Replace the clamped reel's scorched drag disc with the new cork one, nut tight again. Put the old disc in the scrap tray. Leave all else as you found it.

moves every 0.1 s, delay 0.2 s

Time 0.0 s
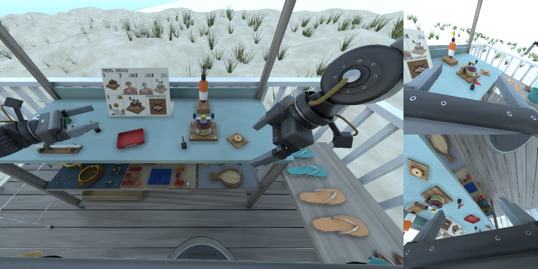C546 R534572310462590521471510405110e621497284 L408573342580507560560497420110e353603247

hold
B505500502
B518500506
B534500511
B546501515
B553501518
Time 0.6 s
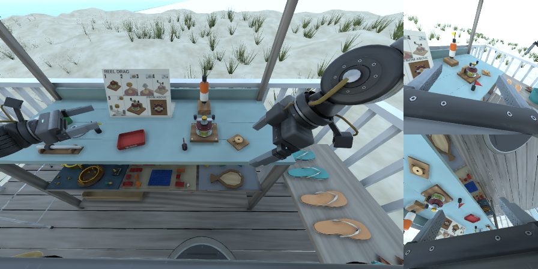C546 R534572310462590522471511405110e621498286 L408573342580507560560498420110e353603250

B550501517
B541500513
B526500508
hold
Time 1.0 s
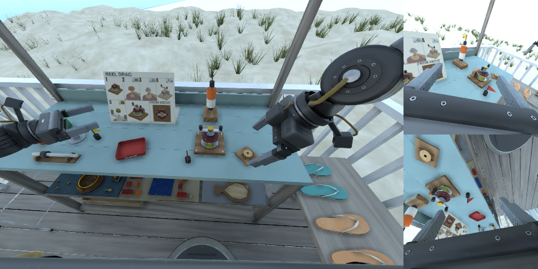C546 R534573309462590520471509405110e621497283 L408574342580507560560497420110e353603246

hold
hold
hold
hold
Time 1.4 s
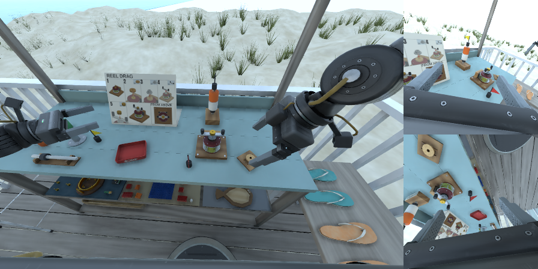C546 R534572310462590521471510405110e621498285 L408573342580507560560497420110e353603248

R500501502491520505500 L508502503499502503495
R500500500483541510500 L518503503499505506487
R500499499478552512500e498495496 L530504504498509509500
R501500499478553512500 L537508506497511510487
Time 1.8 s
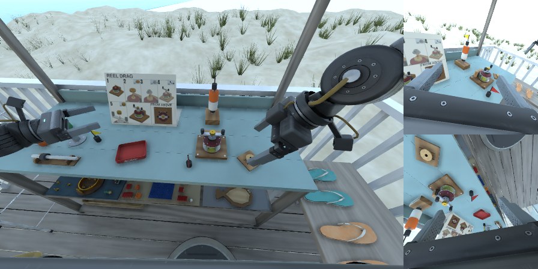C546 R534572310462590521455501411110e621498284 L411574342581510558559498419108e353602248

R500500501477554512500 L539511507497512512500
R500500501477553513500e499496496 L537512506497512513491
R500500500478553513500 L536512505496512514500
R501500499478554513500 L536513504496513514490
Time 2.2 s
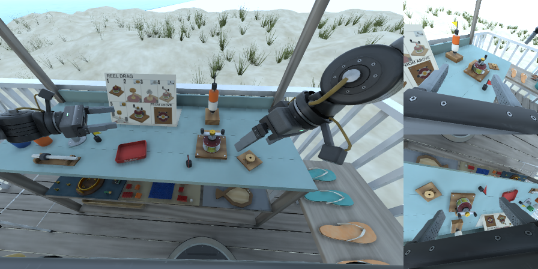C546 R534572310462590521409467477110e621496283 L426578345586526543544503410079e351592263

R500500499477553512500e498496497 L537514504497513514500
R500500502478551512495 L537516505497513514491e520483549
R496502511485535506500 L536516506496513514500e519476545
R492504522492519500487 L534516505496513513491e520472543
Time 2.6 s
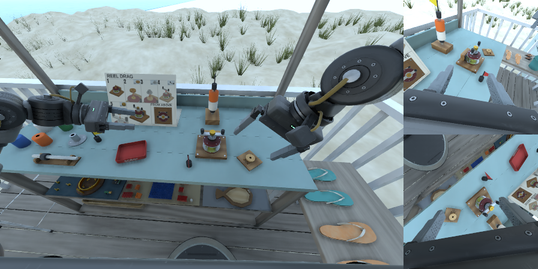C546 R534572310462590521422457545110e620494282 L439583347586542528529505404062e355587278

R486508534495510496500 L535517505496513513500e523471542
R483512543495509495489 L535520506497512513492e527473541
R482516547493511494500 L532520506497511513500e528473537
R483519547492513492489 L529518505497510512497e528475532
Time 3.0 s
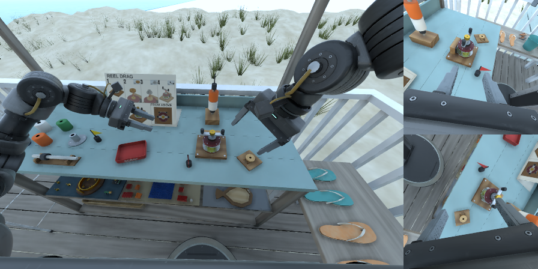C546 R530575320468593520439464571090e613492287 L454590349581558510510503401044e363577296

R483522546492514492500 L522514503498508509500e522478524
R482524545493514492488 L515510502499506506500e516484516
R482525544493515492500 L506505501
R483526543492515492492
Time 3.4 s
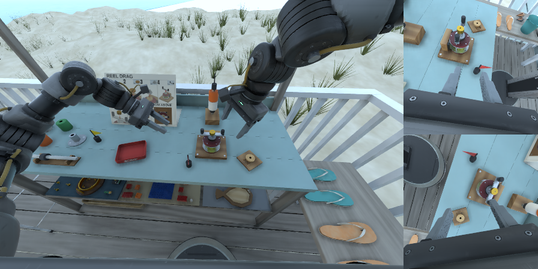C546 R522584340482598513452480585063e588495304 L465597351571570497496500400040e375566310

R484529542493514492500
R484531540494511493492
R485531535495510494500
R488530530495510495500
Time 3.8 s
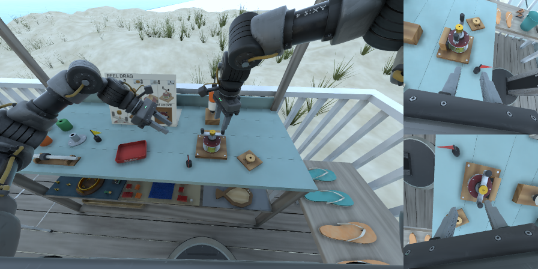C546 R516593355493600505466493594048e572502313 L465597351571571496495500400040e376565311

R493526520497507496500
R496522511
R499512503
R500505500
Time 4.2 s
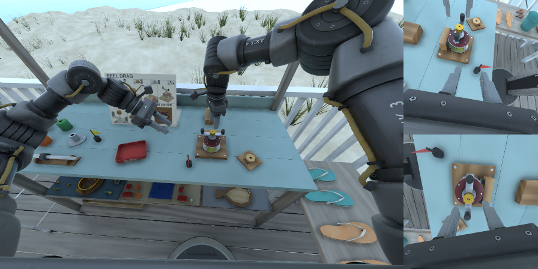C546 R512605366500600499477501597047e554514320 L465597351571570496495500400040e376565310

hold
R500500500
hold
R500504498500500500496
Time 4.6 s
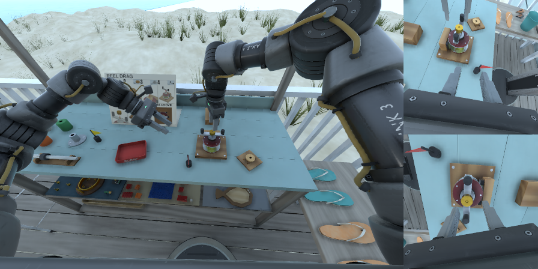C546 R512607366500600500477500597047e552516321 L465597351571571497495500400040e376565311

R500511495e501502501
R500516494500500500494
R500516495
R499514497
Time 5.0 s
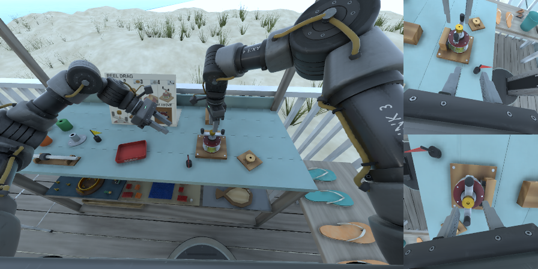C546 R512610365500600500477500597041e553517321 L465597351571570496495500400040e376565311

R500512499
R500509499
R500505500
R500502500500500500497
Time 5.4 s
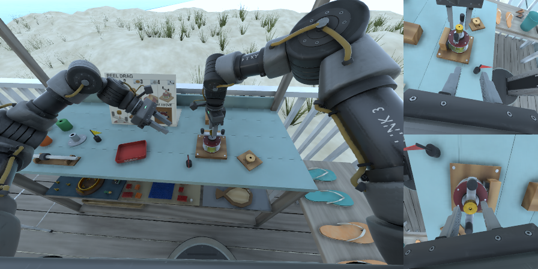C546 R512615364500600500477500597041e554520322 L465597351571570496495500400040e376565311

hold
R500500500500500500473
hold
hold
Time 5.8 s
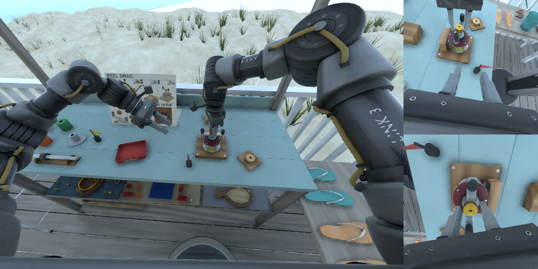C546 R512616364500600500477500597027e554521323 L465597351571570496495500400040e376565311

hold
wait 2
R500499500500477500500e501500500
R500499500500454500500e501501501
R500499500500442500500e501501501
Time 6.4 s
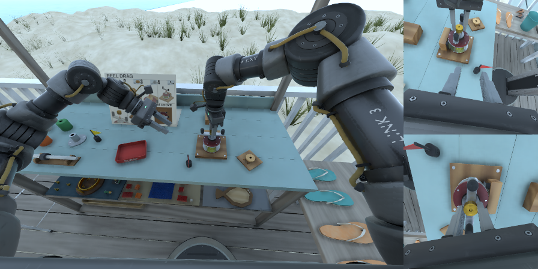C546 R512616364500600500475500597026e553521323 L465597351571570496495500400040e376565311

R500499500500441500500e500500500
R500499500500440500500e500499499
R500499500500440500500e502499499
R500499500500440501500e501499500
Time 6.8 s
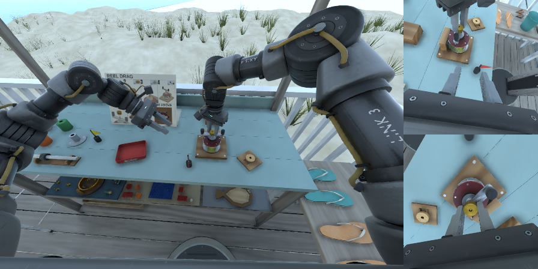C546 R512616364500600500414500550026e554521323 L465597351571570496495500400040e376565311

R500499500500440501500e501499500
R501499500500441500500e500499500
R501499500500441500500e500499500
R501499500500440500500e500498499
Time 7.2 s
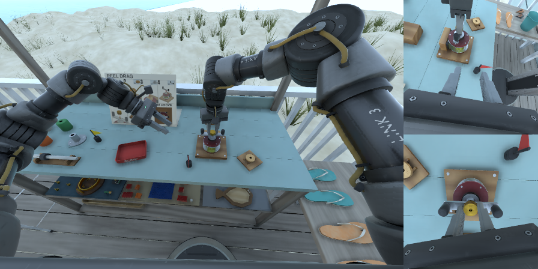C546 R511616364500600500408500460026e553521323 L465597351571570496495500400040e376565311

R501499500500440500500e500498499
R501499500500441500500e501500500
R501499500500440500500e501500500
R501499500499440500500e500500500
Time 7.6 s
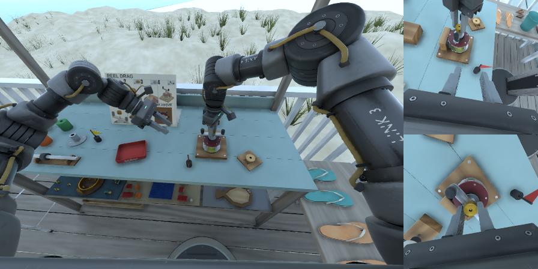C546 R511616364500600500467500406026e554521323 L465597351571570496495500400040e376565311

R501499500499440500500e499500500
R501499500500440500500e501500500
R501499501500442500500
R501499501500453500500
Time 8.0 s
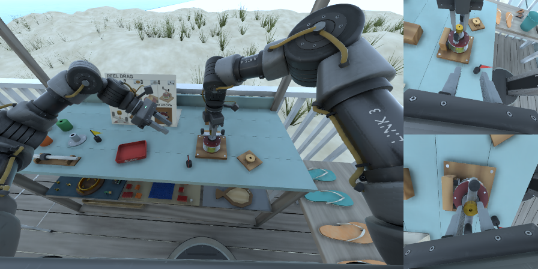C546 R511616364500600500538500408026e553521323 L465597351571570497495500400040e376565311

R501499501500464500500
R501499501500480500500
hold
R501499501500499500500
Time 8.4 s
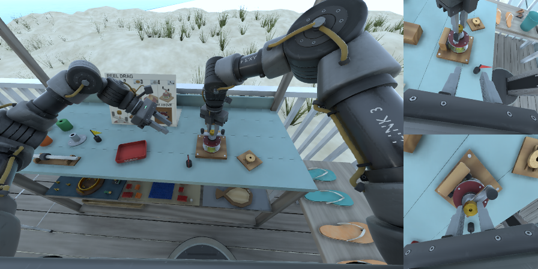C546 R511616364500600500585500448026e552518322 L465597351571570496495500400040e376565311

hold
hold
R501499501500501500510
hold
hold
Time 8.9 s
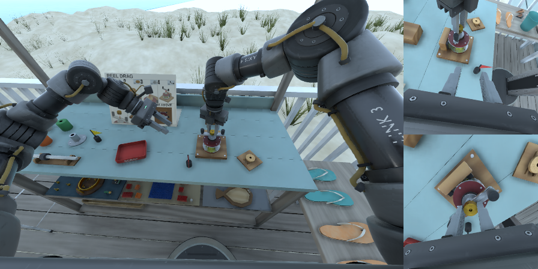C546 R511616364500600500586500449026e552518322 L465597351571570496495500400040e376565311

hold
R500501500500512500500
R500501500500534500500
R500500500500552500500
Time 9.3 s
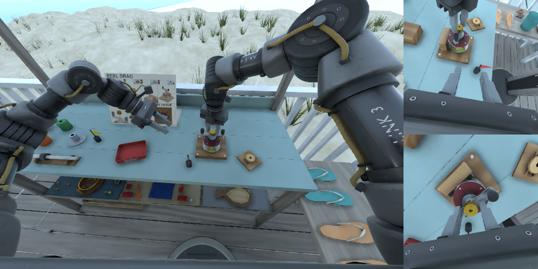C546 R512616364500600500586500448036e552518322 L465597351571570496495500400040e376565311

R500500500500558500500
R500500499500559500500
R500500500500559500500
R500500500500559499500
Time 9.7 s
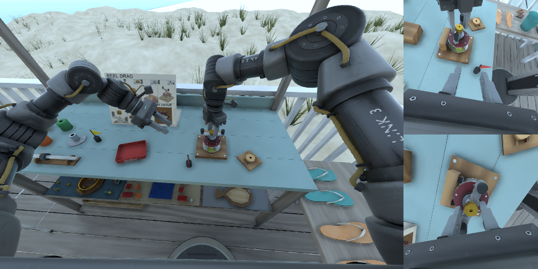C546 R511616364500600500532500405036e555523324 L465597351571570496495500400040e376565311

R500501500500559499500
R500500500500559500500
R500500499500558500500e503506502
R500500500500558500500e500499500
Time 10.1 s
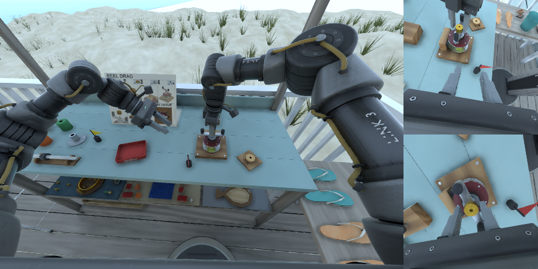C546 R511616364500600500462500408036e557527326 L465597351571570496495500400040e376565311

R500500499500559500500e499499500
R500500500500559500500e500500500
R500500500500559500500e500501500
R500499500500559500500e499499500
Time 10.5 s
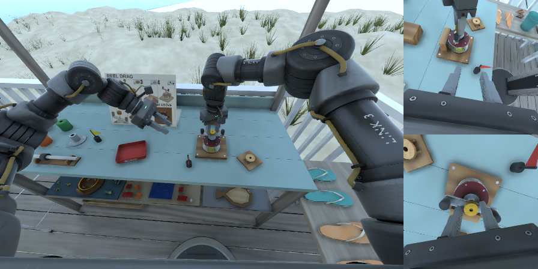C546 R512616364500600500407500464036e557529326 L465597351571570497495500400040e376565311

R500500500500558500500e499499500
R500500500500559500500e499499500
R500500500500559500500e500500500
R500500500500559500500e499500500
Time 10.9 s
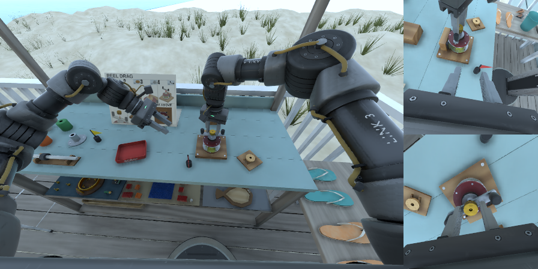C546 R512616364500600500415500552036e557529326 L465597351571570496495500400040e376565311

R500500500500559500500e499500500
R500500499499558500500e499500500
R500500499499559500500e499499500
R500500500500559500500
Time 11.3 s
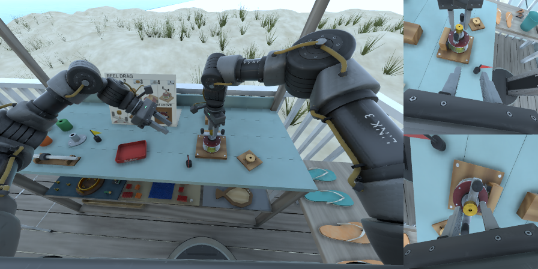C546 R511616364500600500480500598036e557529326 L465597351571570496495500400040e376565311

R500500500500559499500e500501500
R501500500500559500500e500499500
R500499500500559500500e499497499
R500500500500553500500
